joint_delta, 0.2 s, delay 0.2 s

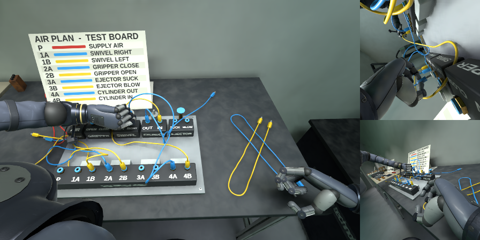R joints 14 54 -25 115 126 -64 -15, 341 -118 103, -58 65 -48, 62 74 26, 13, tips 17 27 107, 18 67 107, 6 43 75, -10 40 66, -21 39 59. L joints 57 103 -93 116 15 38 -29, 424 363 90, 93 -20 -31, 21 98 0, 1, tips 19 -34 106, 19 -56 108, 6 -45 63, -10 -44 55, -22 -42 51. Torso joints 680. Base. Head 26 49. Camera 120 34 526, 59 29 -75, 44 -90 0

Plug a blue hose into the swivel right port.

R500500500500500500500499t500500500m500500500r500500499l501500501 L497498508507485471497499t501492496i502509494m500500500r500501500l501500500 B500500500
